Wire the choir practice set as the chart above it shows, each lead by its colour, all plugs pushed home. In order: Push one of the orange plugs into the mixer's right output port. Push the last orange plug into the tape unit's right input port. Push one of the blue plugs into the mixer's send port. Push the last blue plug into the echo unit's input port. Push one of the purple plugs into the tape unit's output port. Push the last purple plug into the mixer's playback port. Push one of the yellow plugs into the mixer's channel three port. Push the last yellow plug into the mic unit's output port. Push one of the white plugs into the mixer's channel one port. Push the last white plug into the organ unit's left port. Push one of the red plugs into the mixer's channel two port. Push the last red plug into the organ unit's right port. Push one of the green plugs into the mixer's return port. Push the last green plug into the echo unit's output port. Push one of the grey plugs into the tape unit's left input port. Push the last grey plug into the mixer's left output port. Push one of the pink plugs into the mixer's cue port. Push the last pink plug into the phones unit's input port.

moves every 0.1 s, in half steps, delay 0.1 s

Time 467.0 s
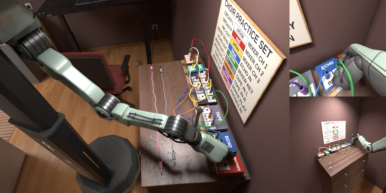C549 R558682331543583535563500422010t522536628i523578630m508552586r487548579e438654373

R489486492i500499500
R482480486t500501500
R474468480
R472454476
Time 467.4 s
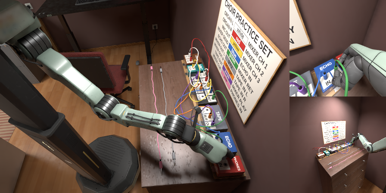C549 R556679329543583535563500422010t522536628i523577630m508553590r487548580e437654373

R474446480497498501500
R479442484495496502500
R479434489486492506500
R476430490475488509500
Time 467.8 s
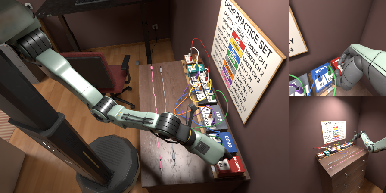C549 R550667324543584534564498423009t522536628i523577630m508553590r487548580e436653370

R478444495471488512500
R479464501468486513500
R482478504468484513500
R481486506468486513500
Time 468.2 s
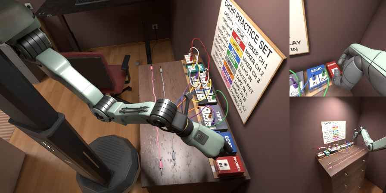C549 R544656322534592518571488431009t522536628i523577630m508553590r487548580e438651369

R477490506470488514500
R472494506469488516500
R469498507468486515500
R466504509469488516500
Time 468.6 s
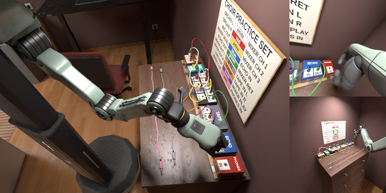C549 R539653322523597498579480442009t522536628i523577630m508553590r487548580e438653373

R463510510469490516500
R461514509469488516500
R461520509469488516500
R463524510469490516500
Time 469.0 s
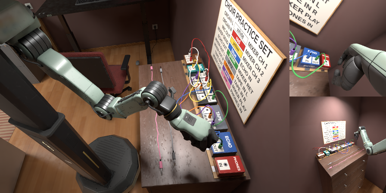C549 R530655323513596476586477456009t522536628i523577630m508553590r487548580e434659378

R465528511469490516500
R465530511468488515500
R467532512469488516500
R469532511469488516500
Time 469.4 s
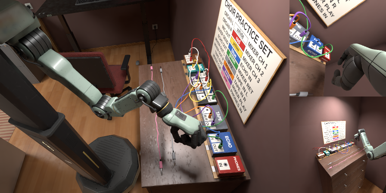C549 R522661325506588454592477469009t522536628i523577630m508553590r487548580e427668385

R473532508471486517500
R475534509471486517500
R476534508471488517500
R476536508472486519500
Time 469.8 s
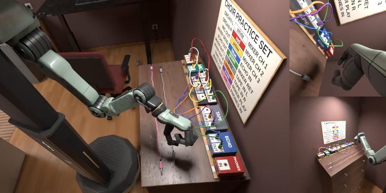C549 R515667326502576435597483484009t522536628i523577630m508553590r487548580e418675392

R477544509472486519500
R478552507473486517500
R484558505480490512500
R489558503489494508500
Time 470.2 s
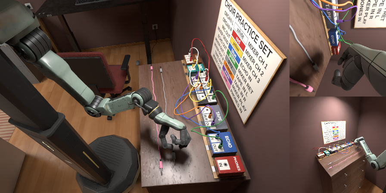C549 R510676327501560420600495497009t522536628i523577630m508553590r487548580e408680397

R495536502
R499512502
R502500501500500500500
R500500500
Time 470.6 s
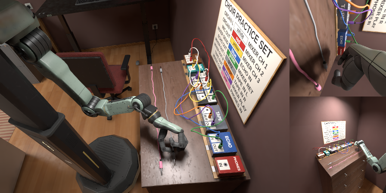C549 R509684327501556417600498500009t522536628i523577630m508553590r487548580e404682399

R500502500i500498500
R499514502500498500500t500499500i500499500
R501530503t501504498i501495498m500500498r500500499
R499538502500498500500t500501500i500499500m499500500r500500501
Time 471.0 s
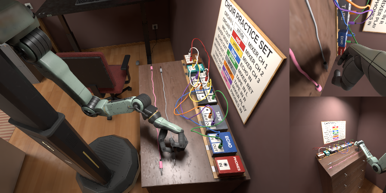C549 R509686327501556417600498500009t522536628i524576630m508553590r487548580e403682400

R499540502r500500501
R499532502t501504499i501495499m500500498r500500498
R501524503t500499501i500499501m501500500r500500499
R500516500t499500500i500499500m500500501
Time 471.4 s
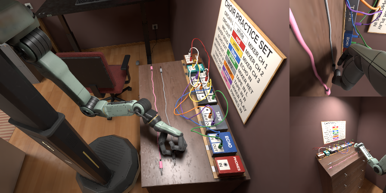C549 R509694328502556417600499501005t523539628i524573630m508553589r487548579e401683401

R500512500t499499501i499502501r500500501
Rr500500501
R500502500i500501500
hold
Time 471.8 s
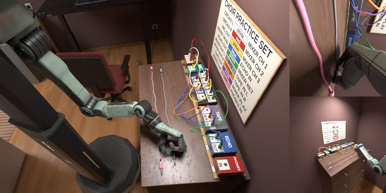C549 R509697328502556417600499501005t522539629i524573631m508553590r487548579e400684401

hold
Rt500502500i500498500
Rt500505500i500495500
hold
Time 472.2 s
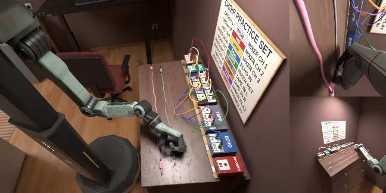C549 R509697328502556417600498501005t522539629i524573630m508553590r487548580e400684401

Rt501500500i500495500
Rt501505496i501494496m500500498r500500499
Rt502514492i503487492m500499496r500500496
Rt502517491i503485491
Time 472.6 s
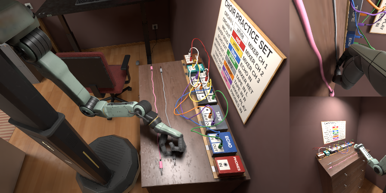C549 R509696328502556417600498501001t522541629i524569631m508553589r487548579e400684401

Rt502513494i502489494m500500496r500500496
Rt501508496i501493496m500500496r500500497
Rm500500496r500500497
Rm500500496r500501497
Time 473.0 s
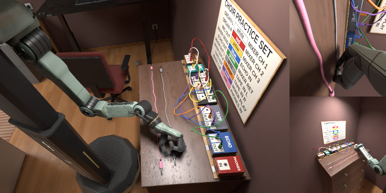C549 R509697328502556417600498501000t522542628i524569630m508552584r487548574e400684401

R500498500m500500496r500501497
R500490500
R500478500m500501497r500501497
R501458503501502498500
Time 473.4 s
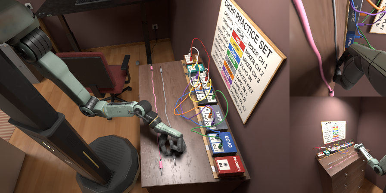C549 R509696328502556417600498501000t522542628i524569630m508552579r487549571e400684401

R504440505503506495500
R511428510507514486500t502509496i502492496m500501498r500502499
R519424515513520480500t501508496i501493496
R522436518514524478500
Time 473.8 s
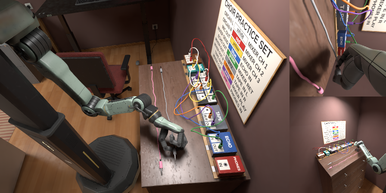C549 R510684329501558419600493496000t522542628i525569630m508553576r487551568e404682400

R522448518515526476500
R524456519515524476500
R525460522515524476500t502510495i502491495
R525464522513524475500t502512494i502489494
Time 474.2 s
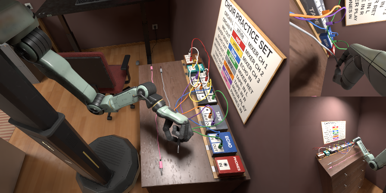C549 R515672333498568426594477476001t522542628i524569630m508554575r487552568e414678400

R526464523513524475500t503514493i503487492
R527464526515524476500t503516492i503485491
R531464527515522476500t503518490i503483490
R533464528513522475500t503519490i503482489
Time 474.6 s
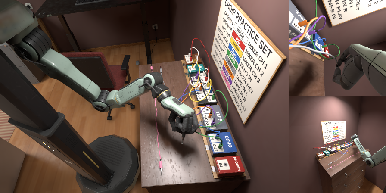C549 R521664339499576435582463456000t522542628i525569630m508554575r487552568e422674401

R534464529514524473500t503521489i503481489
R535462532516522474500i503481488
R534462534515522476500
R535464536515522476500
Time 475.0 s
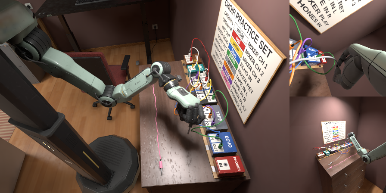C549 R529656346504583444564455438000t522543629i525569631m508554575r487552568e432668404

R537466537516522474500
R537468537516522474500
R535468536515522476500
R532472537515522476500
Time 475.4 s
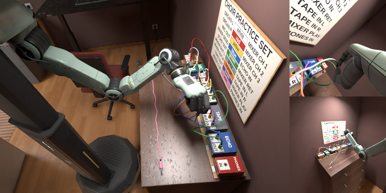C549 R537649355512587453543453423000t522543629i524569631m508554575r487552568e442660408

R530478538516522474500
R528484537516524474500
R527488534516524477500
R525496534516522477500
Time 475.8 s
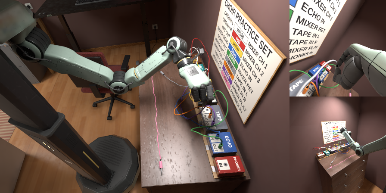C549 R545644363521589460519456412000t522543629i524569631m508554575r487552568e449652412

R522504532516522477500
R519512528516522477500
R518518525519522476500
R515526524518520478500
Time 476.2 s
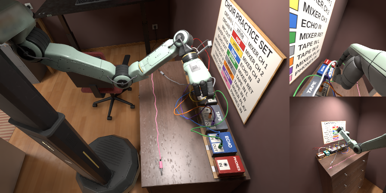C549 R550645371531589467496467406000t522543629i524569631m508554575r487552568e454646415

R513532523518520478500
R511540522518520478500
R509546521517520480500
R509556518517518480500
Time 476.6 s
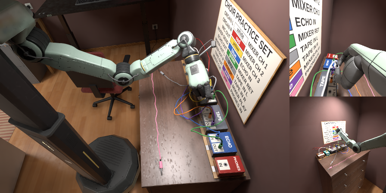C549 R554652376542587474476483405000t522543629i524569631m508554575r487552568e455644417

R508564515515518481500t503518489i504482489r500500499
R506566510512514486500t503520488i504481488
R503558506509506491500
R499534502505502496500t503521488i504480488
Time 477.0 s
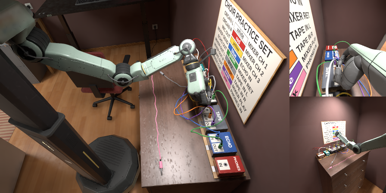C549 R556666380550583477462498408000t522543629i524569631m508554575r487552567e454646417

Rt503520489i504481489
Rt502515492i502485491m500501499
R500500500t502512495i502488494r499501499
Rt502511495i502489495r499500499
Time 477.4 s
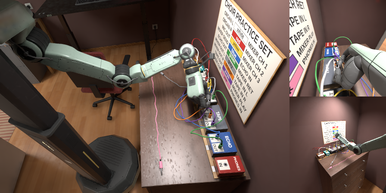C549 R556670380552583478461500408000t522543629i524569631m508554575r487552567e452648417

hold
Rm500499501r500499501
R500500500
R500504500
R500510500
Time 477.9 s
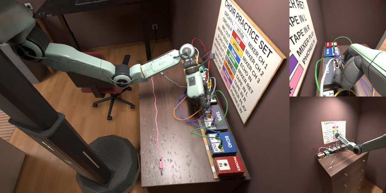C549 R556670380552583478461500408000t522542629i524569631m508554575r486552567e452648417

R500514500498500499500
R500514500
R499514502
R500512500
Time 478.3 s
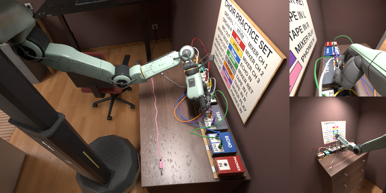C549 R556673380552582477461499408000t522542629i524569631m508554575r486552567e452648417

R500510500
R500508500
R500506500
hold
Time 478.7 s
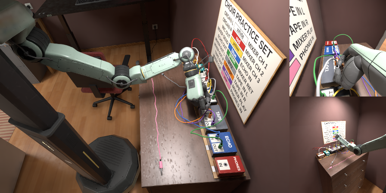C549 R556675380552582477461499408000t522542629i524569631m508554575r486552567e451649417

hold
hold
hold
R500506500
R500510500
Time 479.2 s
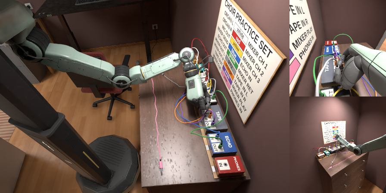C549 R556675380552582477461499408000t522542629i524569631m508554575r486552567e451649417

R500510500t502512494i502488494
R500510500t502511494i502489494
R500510500t502513493i503487493
R500512500t502515492i503486492
